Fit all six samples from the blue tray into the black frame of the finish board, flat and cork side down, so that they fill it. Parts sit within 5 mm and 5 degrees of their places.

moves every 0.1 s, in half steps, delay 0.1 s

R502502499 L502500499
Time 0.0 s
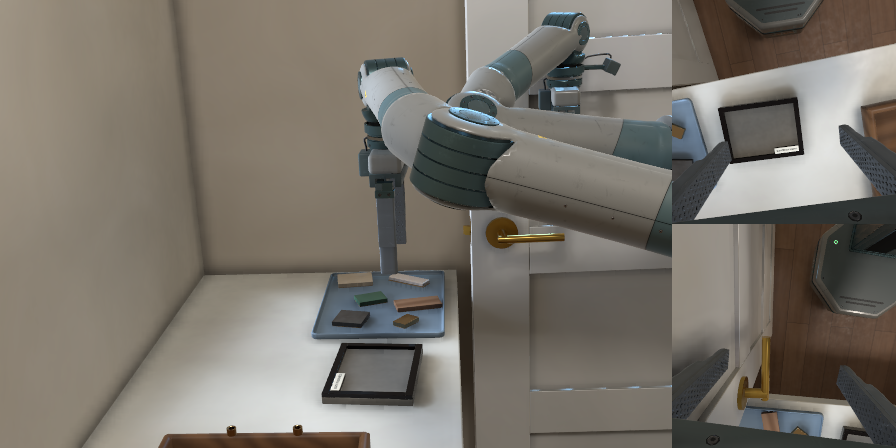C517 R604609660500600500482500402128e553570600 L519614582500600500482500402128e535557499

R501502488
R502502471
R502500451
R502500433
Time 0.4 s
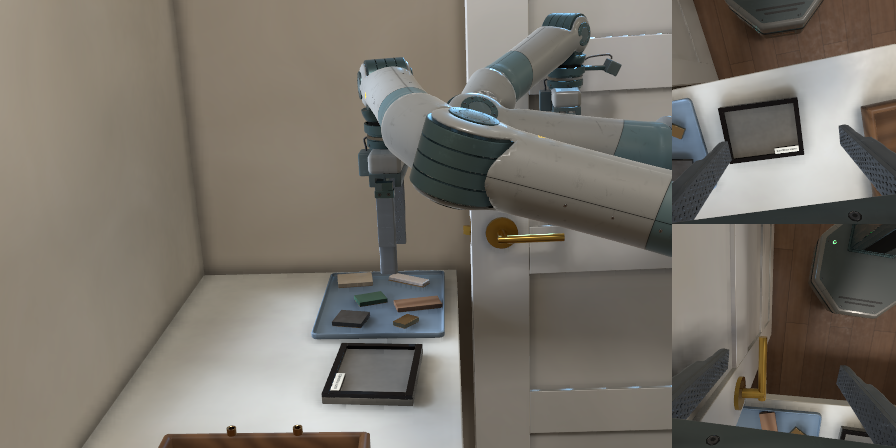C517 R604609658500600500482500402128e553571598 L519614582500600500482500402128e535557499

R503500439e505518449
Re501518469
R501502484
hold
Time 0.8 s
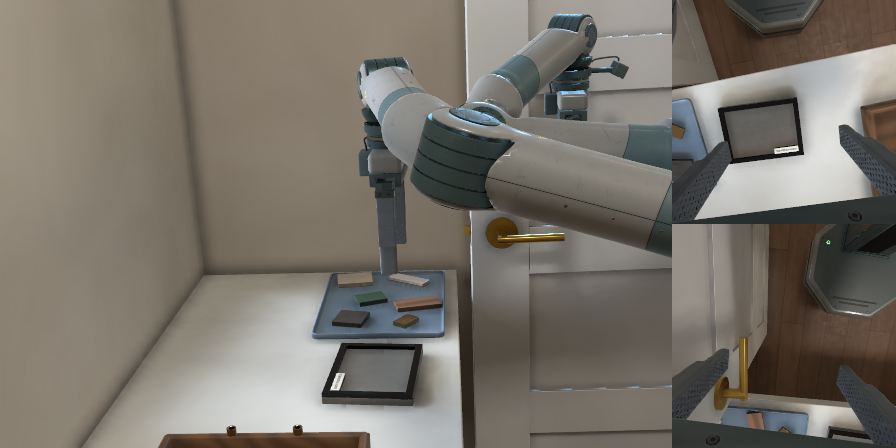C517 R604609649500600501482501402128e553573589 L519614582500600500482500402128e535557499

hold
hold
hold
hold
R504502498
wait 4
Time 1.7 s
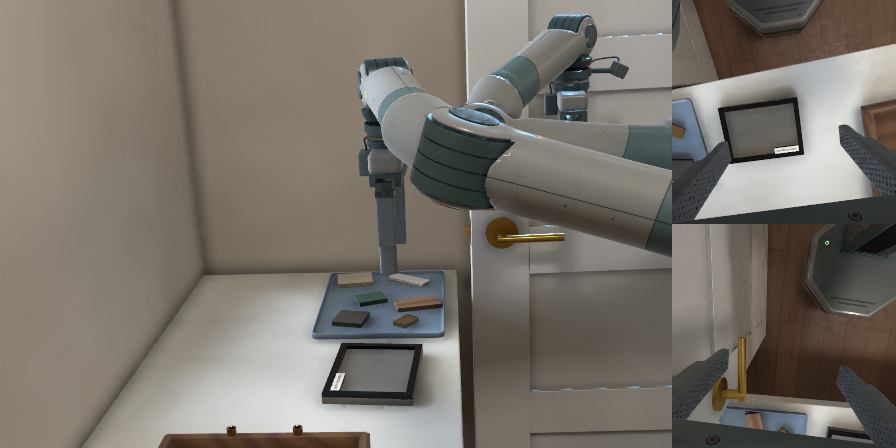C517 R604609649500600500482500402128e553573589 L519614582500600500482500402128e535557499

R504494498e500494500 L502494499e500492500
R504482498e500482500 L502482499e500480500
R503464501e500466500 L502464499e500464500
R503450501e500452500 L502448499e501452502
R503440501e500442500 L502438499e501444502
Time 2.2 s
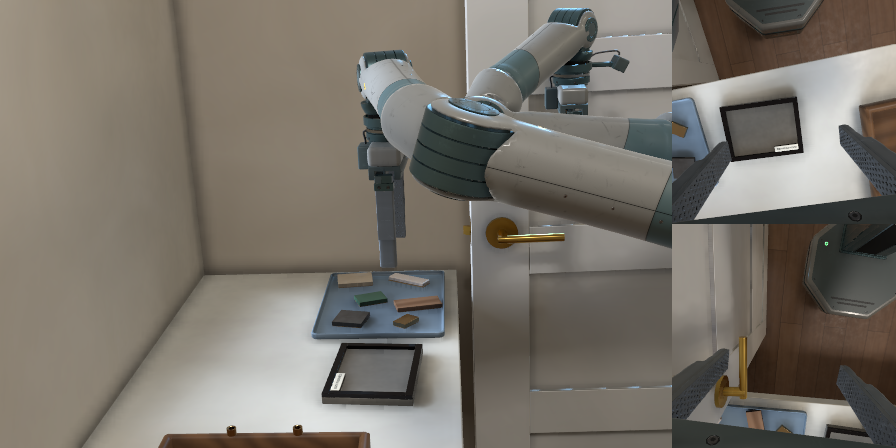C517 R604605649500600500482500402128e553570589 L519610582500600500482500402128e535554499

R502438499e500440500 L503438501e501442502
R502438499e500440500 L504438498e501440502
R502442499e500444500 L504442498e501444502
R502448499e500448500 L502448499e500448500
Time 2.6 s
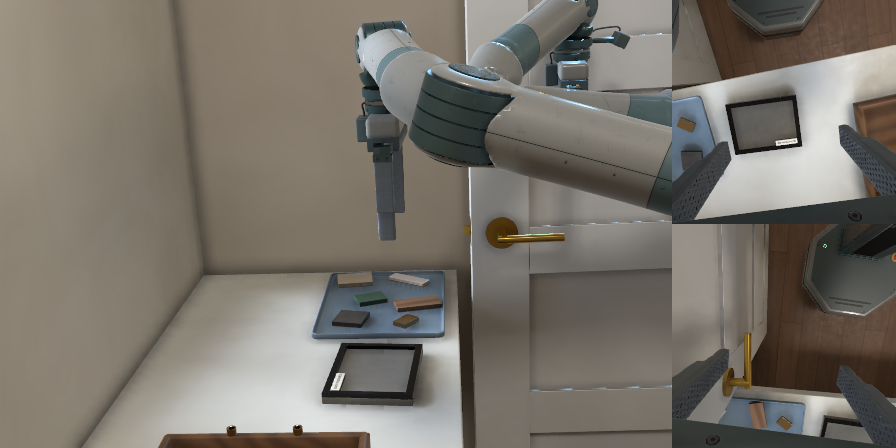C517 R604595649500600500482500402128e554560589 L519600582500600500482500402128e535544499

R502448499e500448500 L502446499e500448500
R502448499e500448500 L502448499e500446500
R502448499e500448500 L502448499e500446500
R502448499e500448500 L502448499e500446500
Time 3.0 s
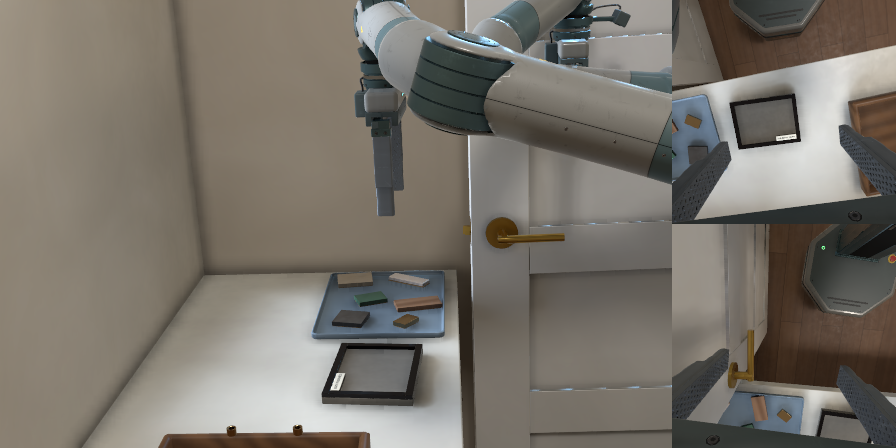C517 R604584649500600500482500402128e554549589 L519589582500600500482500402128e535533499

R502446499e499446498 L502446499e500446500
R502446499e499446498 L502446499e500446500
R502448499e499448498 L502448499e500446500
R504458498e499454498 L504458498e498452501
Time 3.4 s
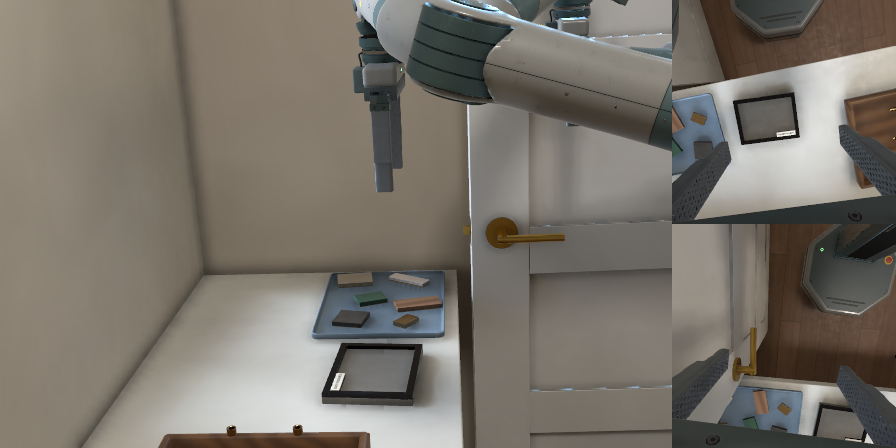C517 R604576649500600500482500402128e554542589 L519582582500600500482500402128e535526499

R504472498e499468498 L504472498e497464499
hold
hold
hold
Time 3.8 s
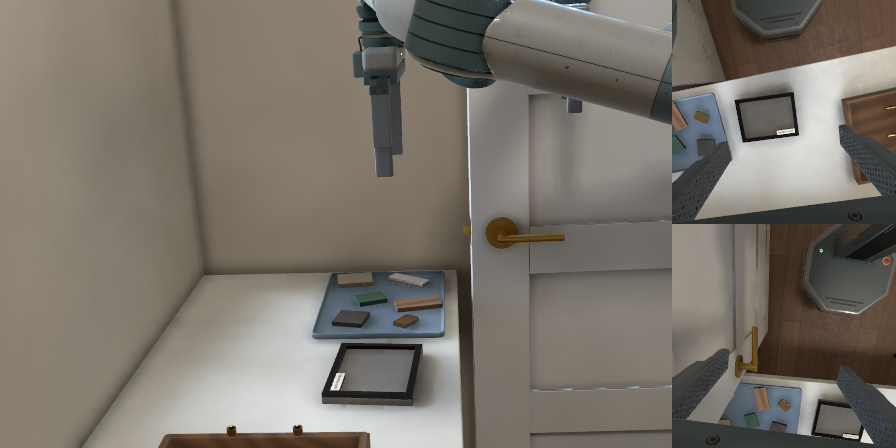C517 R604572649500600500482500402128e553536589 L519577582500600500482500402128e535520499

L503498501
R503500501
hold
L502500499
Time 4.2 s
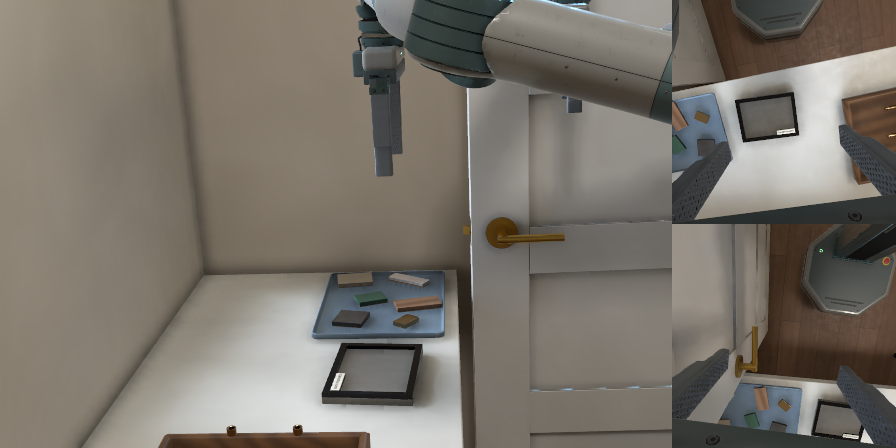C517 R604572649500600500482500402128e553536589 L519577582500600500482500402128e535519499

Re496516511
Re492528517
hold
hold
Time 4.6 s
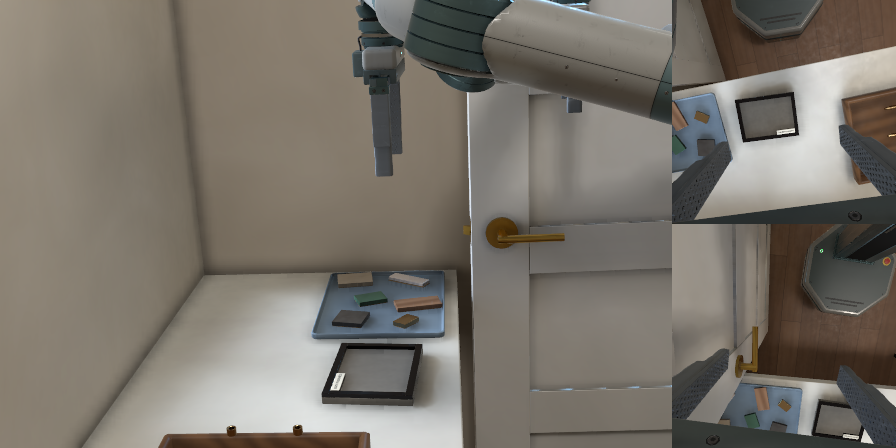C517 R604572649500600500482500402128e553538591 L519577582500600500482500402128e535520499

hold
hold
B500501503
B501502512
B502504525
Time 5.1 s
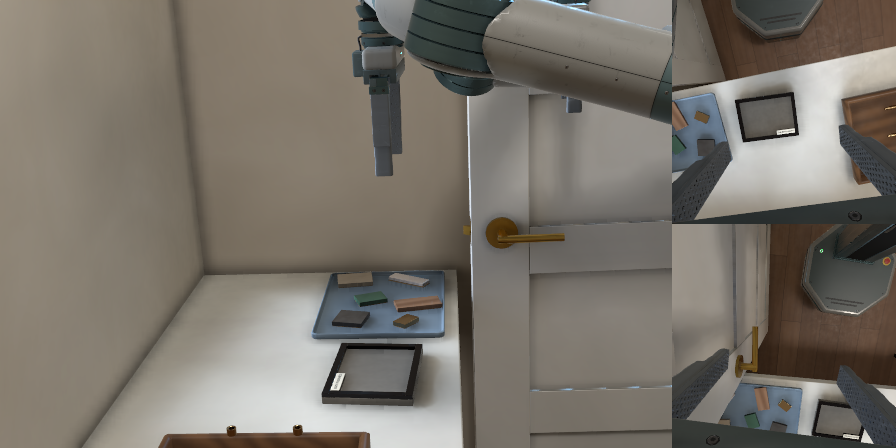C517 R604572649500600500482500402128e552539591 L519577581500600500483500402128e535520499

B503505538
B504507549
B505509558
B505510565
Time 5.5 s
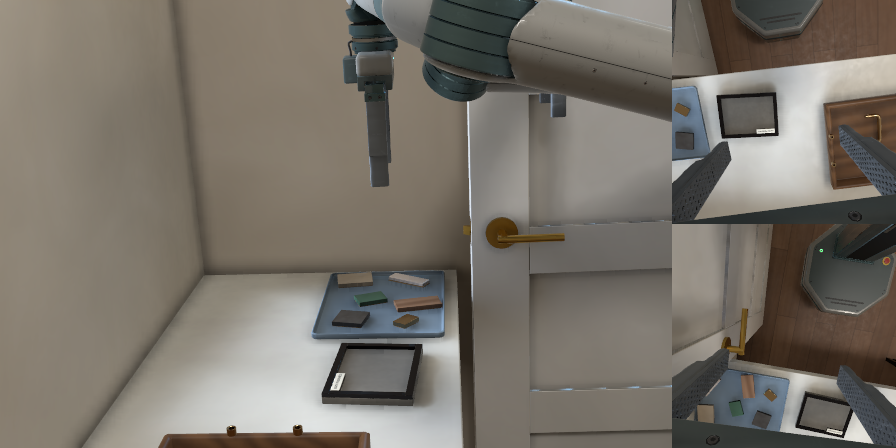C517 R589572638500600500495500400128e545539571 L513577560500600500495500400128e541519477

R503500497 B505511572
B505512576
B505512578
B505512577
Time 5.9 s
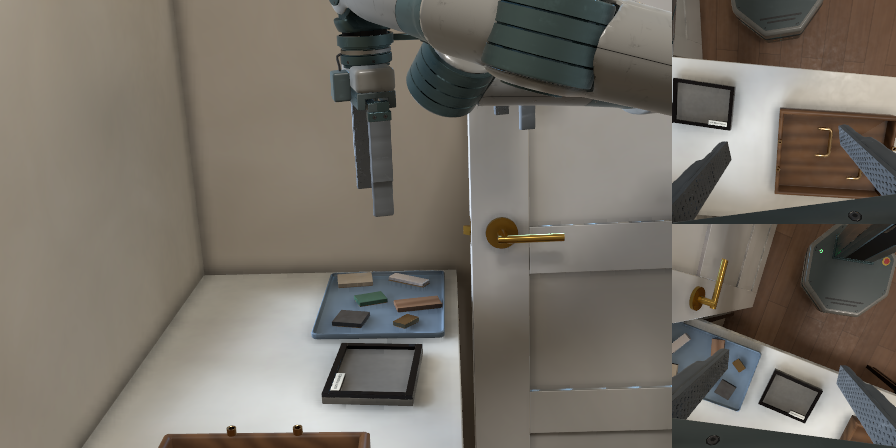C517 R571572618500600500514500401128e540539548 L511577528500600500514500401128e552519454

B505511575
B505511570
B505510564
B504508555
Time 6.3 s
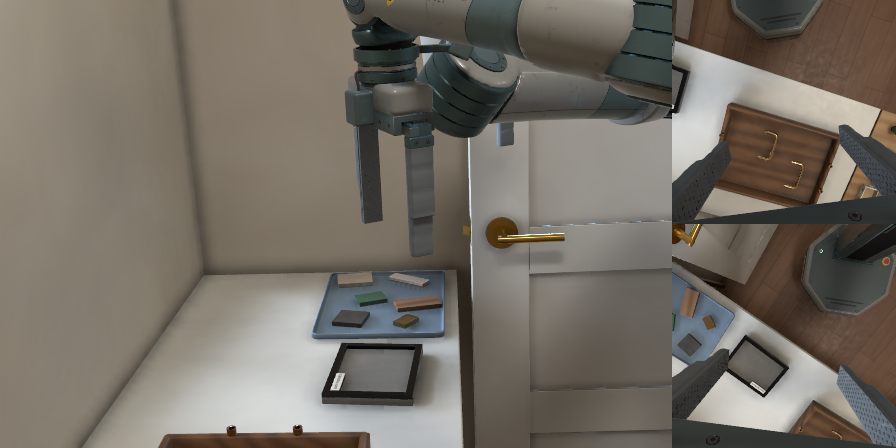C517 R554572591500600500535500406128e539539516 L515577490500600500535500406128e572520427

B503506545
B503505534
B502504521
B501502509
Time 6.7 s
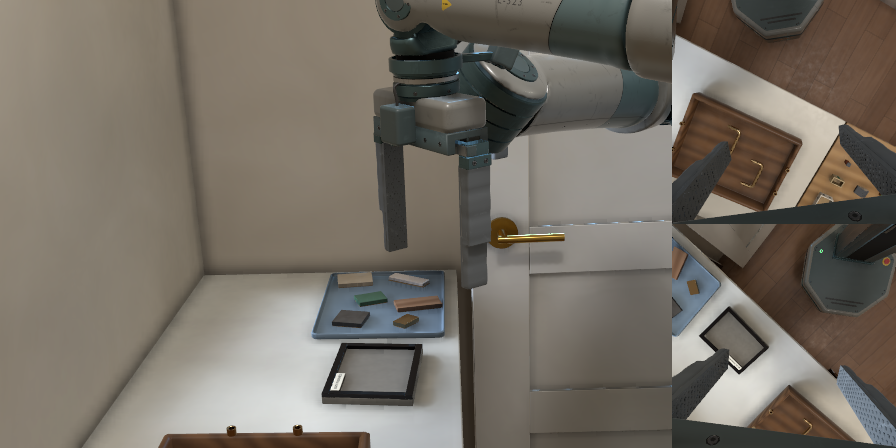C517 R547572571500600500549500413128e543539494 L523577465500600500549500413128e589520411

hold
hold
hold
hold
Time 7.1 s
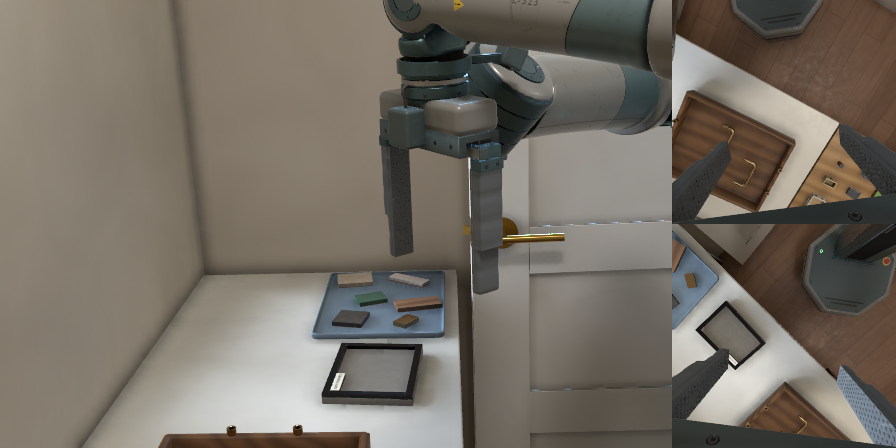C517 R546572570500600500549500413128e543539493 L524577464500600500549500413128e589520411

hold
R498512514500492500460
R494526531500484500460
R486544552500476500470
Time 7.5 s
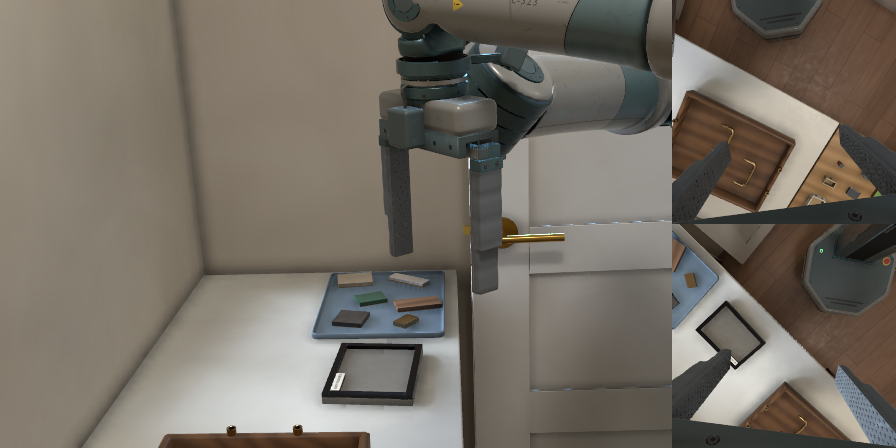C517 R546572571500600500551500414093e542539495 L524577464500600500549500413128e589519411

R481556570500472500500
R477568585500470500500e438514566
R473576596500470500500e441494569
R471582601501468502500e441496573
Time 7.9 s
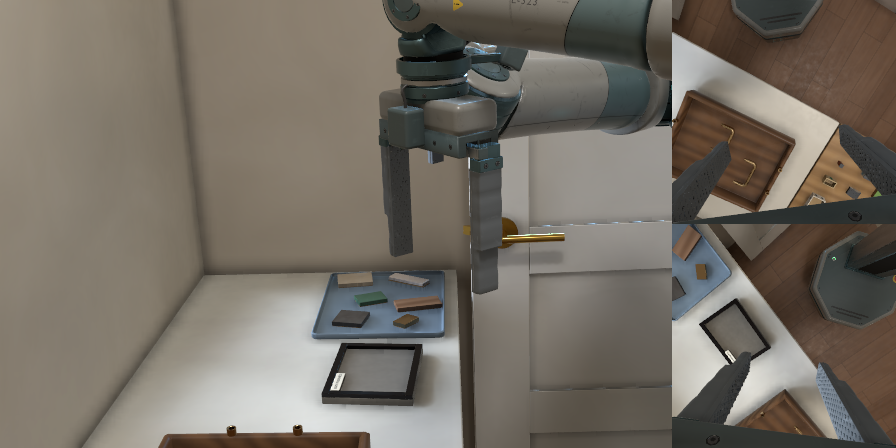C517 R543580580500600500562500422078e535541502 L524577464500600500549500413128e589520411

R469584602501468502500e439508583
R470584604501468502500
R470584604501470502500
R470584604503470501500
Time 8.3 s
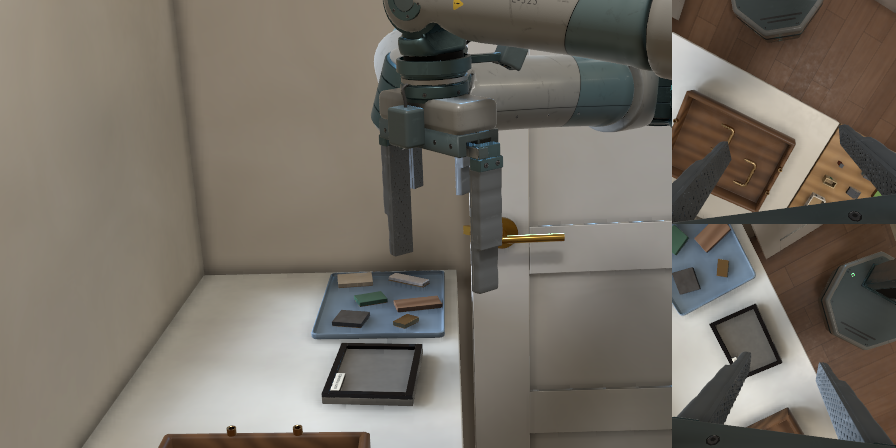C517 R537595599501600499577499436078e521543520 L524577464500600500549500413128e589519411

R470584604503470501500
R470584604503468501500
R469584602501468502500
R470586604501468502500
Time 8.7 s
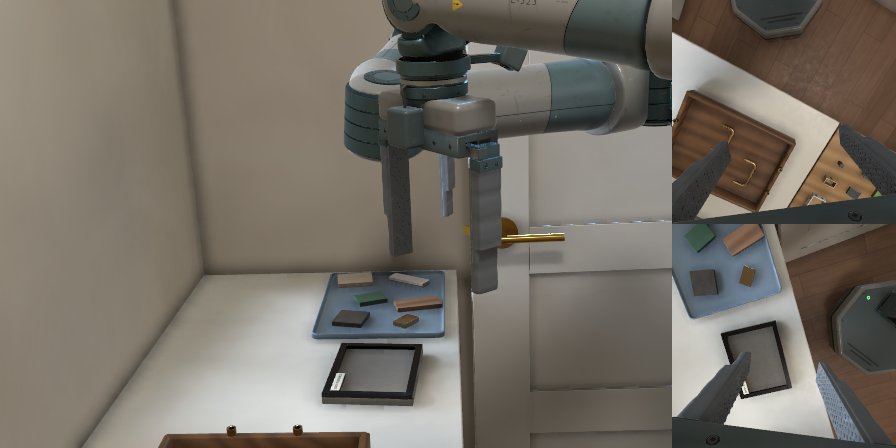C517 R533607614501600499586499448078e515550532 L524577464500600500549500413128e589519411

R470584604502470504500
R470584604502470504500
R469584602501470502500
R469584602501468502500
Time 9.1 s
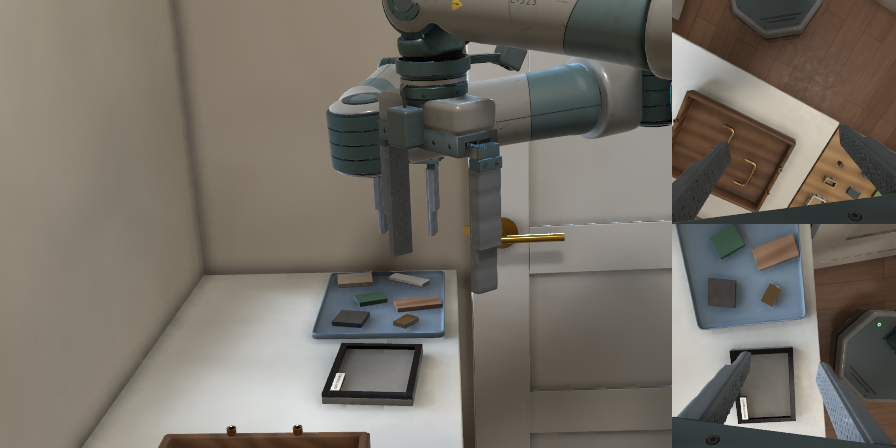C517 R528621631500600499593499464078e510559549 L524577464500600500549500413128e589519411

R469584602501468502500
R468584603501468502500
R468584603503470501500
R468584603503470501500
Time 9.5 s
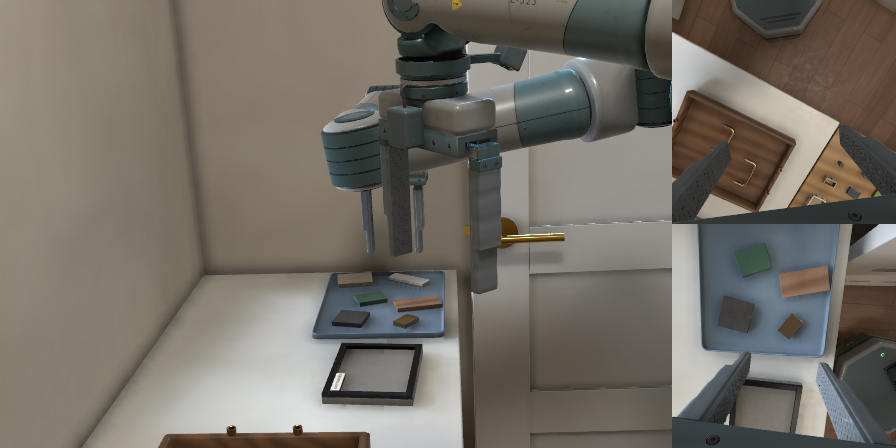C517 R522637650501600499599499484078e509570569 L524577464500600500549500413128e589519411

R468582603503468503500
R469582602502468504500
R469582602502468504500
R472576594501470502500
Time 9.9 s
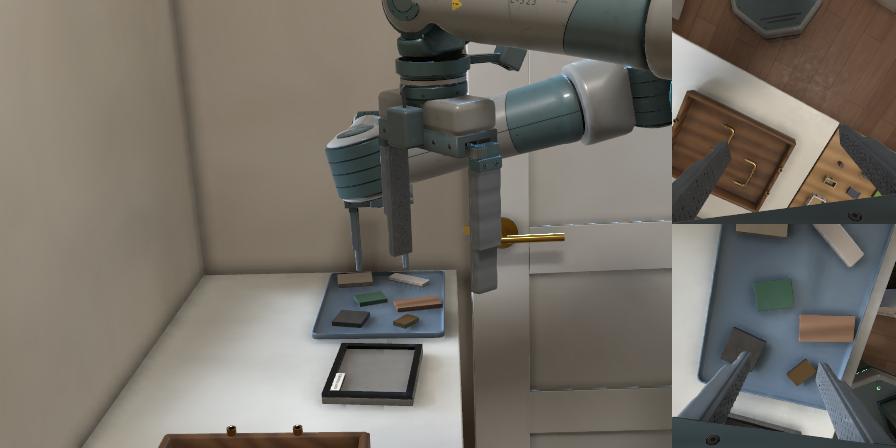C517 R517649664501600500600499499078e510576581 L523577464500600500549500413128e589519411

R475568584501470502500
R480554566501472502500
R485540549503476501500
R491524528503484501500
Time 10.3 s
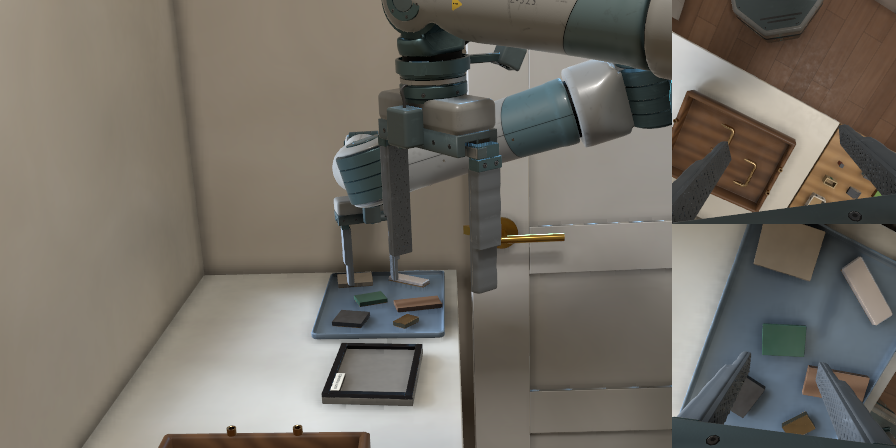C517 R513660679501600499599500516078e514583595 L523577464500600500549500413128e589519411

hold
R500502504501496502500
hold
hold
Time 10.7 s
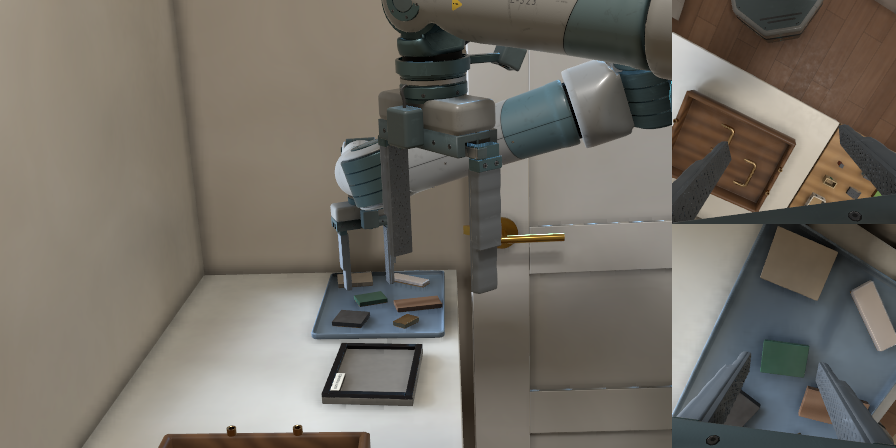C517 R511663683500600500597500523078e516584599 L524577464500600500549500413128e589519411

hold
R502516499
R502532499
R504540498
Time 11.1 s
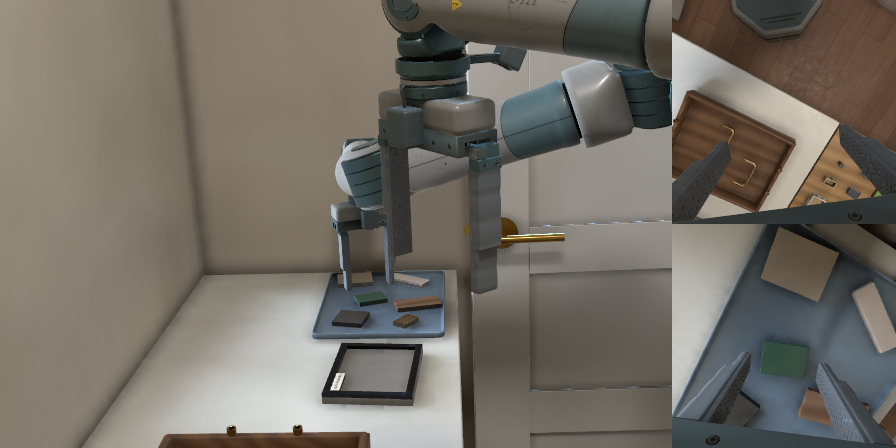C517 R511664683500600500597500524078e516585599 L524577464500600500549500413128e589519411

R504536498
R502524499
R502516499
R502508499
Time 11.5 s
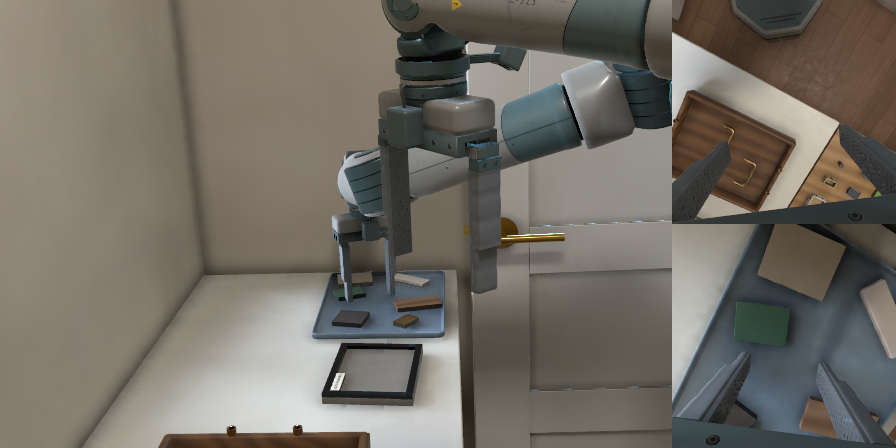C517 R511670683500600500597500524078e517587600 L524577464500600500549500413128e589519411

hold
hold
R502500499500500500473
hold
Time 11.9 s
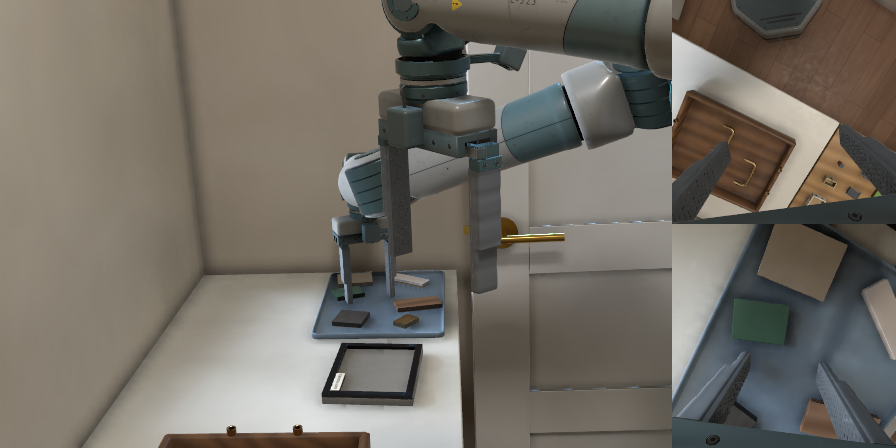C517 R511671683500600500597500524076e517588600 L524577464500600500549500413128e589519411

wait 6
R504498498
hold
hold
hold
